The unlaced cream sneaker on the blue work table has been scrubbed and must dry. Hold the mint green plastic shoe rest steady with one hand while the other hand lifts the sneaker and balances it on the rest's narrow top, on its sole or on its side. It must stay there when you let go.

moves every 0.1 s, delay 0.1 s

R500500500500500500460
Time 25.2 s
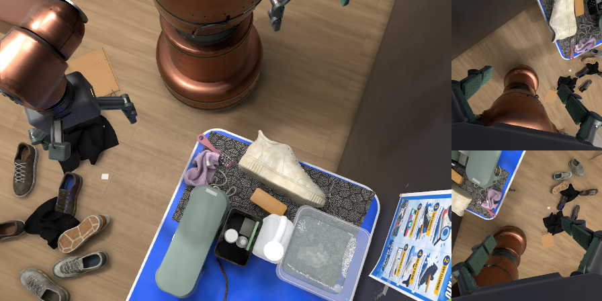C577 R439668294500600500408500460138e382638353 L543657354500600500408500460138e598616417

R501503497499499499460 L500503498499499499500
R501508493497498497460e494511497 L499507493497498498500
R502517485495495493460e488521496 L498515486495496496500
R503526477492493489460e482529497 L496523479493494493500
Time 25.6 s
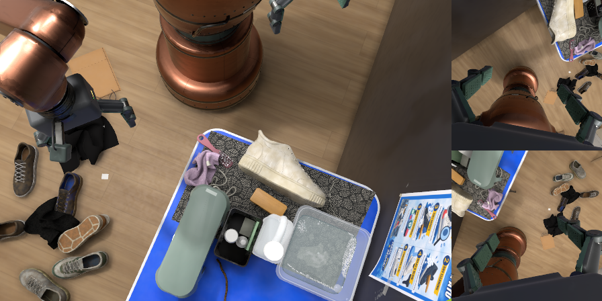C577 R439671292503600498409502458119e380641353 L543659352502600498409501458138e598616417

R504534470490491486460e479533500 L495530473490491491500e489500487
R505538467489490485460 L494535468488490490500e488504481
R506540465488490484460 L494537466487489490500e487505479
R507540464487490483460 L494539464487489489500e485507475
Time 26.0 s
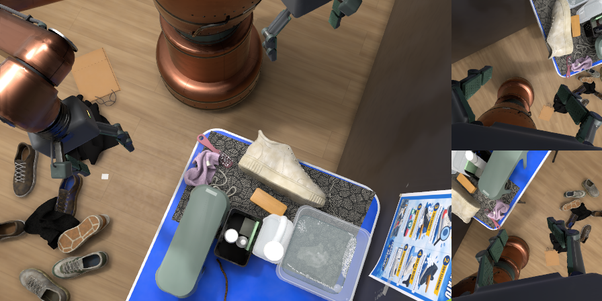C577 R441683281520597488416511448083e374651353 L541670342514598487415505448138e594616411

R506541463487490483467 L494539464487489489500e481507473
R505540464487489483500 L493538464486489489500
R506540463487489483500 L494538464486489489500
R506541464487489483500 L494538464486489489500
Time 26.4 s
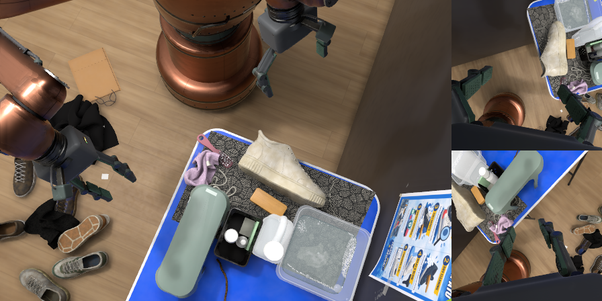C577 R443697269540589479426519435050e368657356 L539684330529592476423508436138e586618402

R505540463486490483500 L494539465487489489500
R506541464487489483500 L494539465487490489500
R506540464487489483500 L494539464487489489500
R506541464487489483500 L495538464486489488500
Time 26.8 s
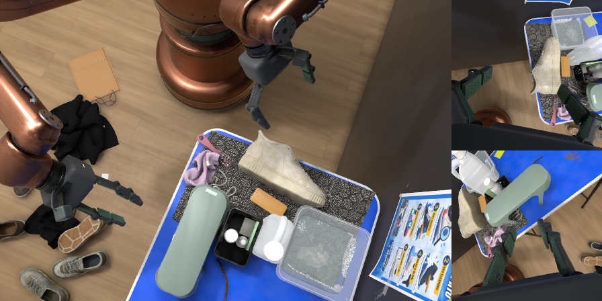C577 R446711257560576475439522424050e368660355 L538697318545583468433508426138e573621392

R505540463487490483500 L494538464486489488500e448516472
R505540463487491483500 L494538465486490488500e446520473
R505534467488492485500 L495533470488491490500
R504526475491494489500e514522473 L496525478491493493500
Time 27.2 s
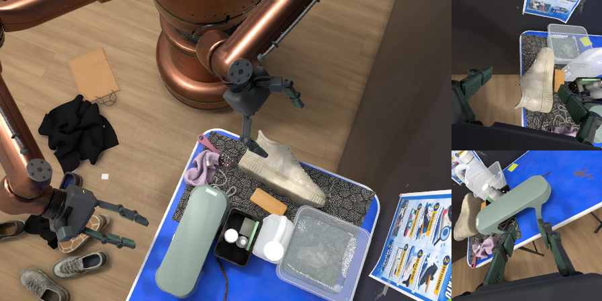C577 R448724245576559473453522414050e374662345 L536710306560571463444505417138e556628382

R504518482493495492500e506529481 L498517485494495495500
R503514487495496494500e500535487 L499511489495497496500
R502513488495496494500e500535488 L499511490495497497500
R502514488495497494500e501533490 L498512489496497497500e491508496
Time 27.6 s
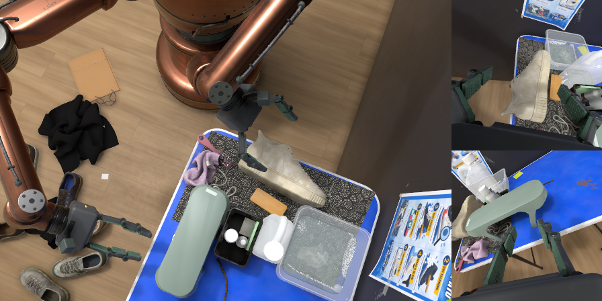C577 R449730239583550474460519410050e376673340 L535715301566565463449502414138e549633378

R501513489496497494500e502529492 L498511490496497497500
R501508494e501521495 L499507494
R500504497e501511497
hold
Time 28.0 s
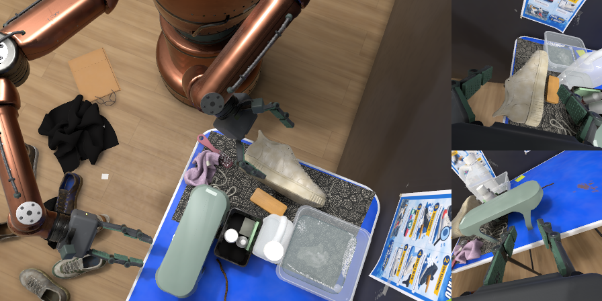C577 R449734236586545475464519409050e377681337 L535719298569562462452501412138e545636375

R501498500499500500500
hold
hold
R508505497 L502509498
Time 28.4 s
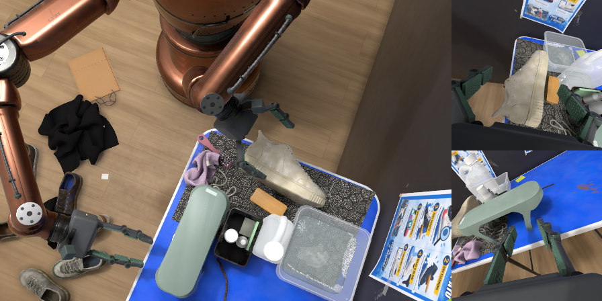C577 R449734236586545475464518409050e377681337 L535718298569562462452500413138e545636375

R516510494e506514492 L505519496
R527515491e509521489 L509534494
R532519490e510527488 L512544492
R531516491e511523488 L512546493
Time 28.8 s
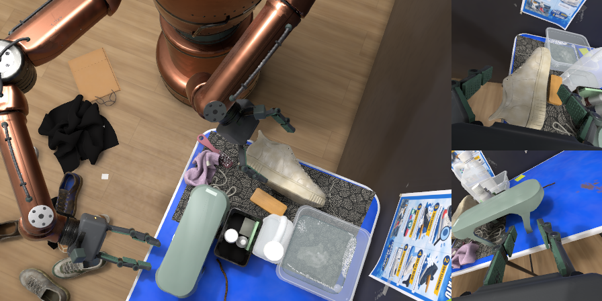C577 R456738234586545475464518408050e380687334 L537728296569562462452501412138e545641372

R526512493500500499460e510522490 L512543494
R516507495500500499460e506515496 L510534495
R508504497500501500460e502511498 L508527496499500500460
R503501499500501500460 L505516497499500500460
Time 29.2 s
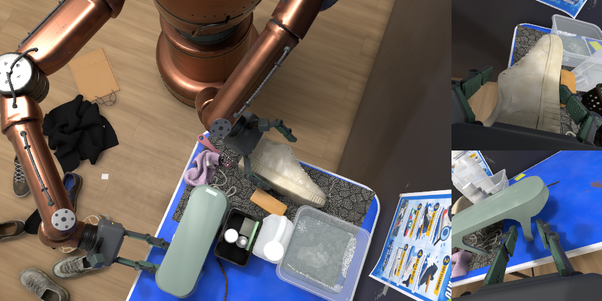C577 R463742231586545475464519408038e382693332 L541741294569562462452501412138e546649368

R501499501500500500462 L503508499500500500460
L502502500500500500460
L501500500500501500460
L501500502500500500460
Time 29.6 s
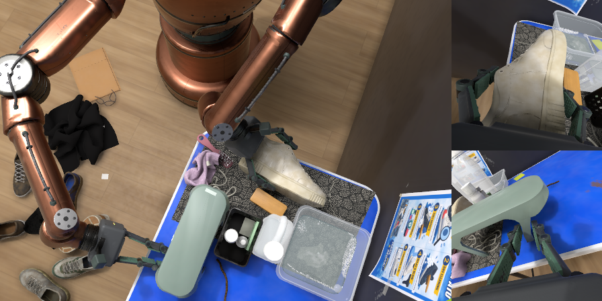C577 R463742232586545475464519408024e382693332 L541743293569562462452500413120e546651368

L501500502500500500490
L501500501501500500490
L501500501501500500490
hold
hold
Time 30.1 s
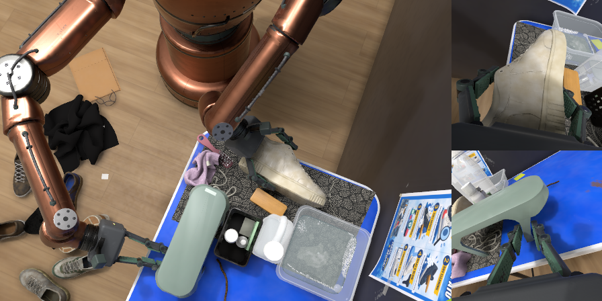C577 R463742232586545475464519408024e382693332 L541743293569562462451500413119e546650368

hold
hold
R501499501
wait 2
L501490502
L501479502
L501461501
L499446500
